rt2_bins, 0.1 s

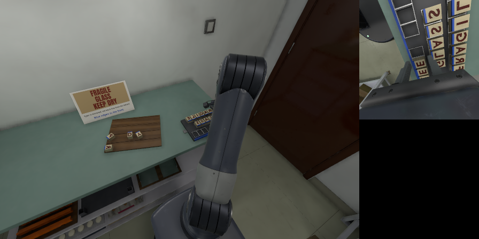R 416 -326 917, 0 -1 -100, 100 3 0, 46. Base. Head -26 47. Camera 12 116 1522, 61 -30 -73, -45 -90 0

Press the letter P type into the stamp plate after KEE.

0 135 148 131 128 128 141 148 128 128 128 128 128
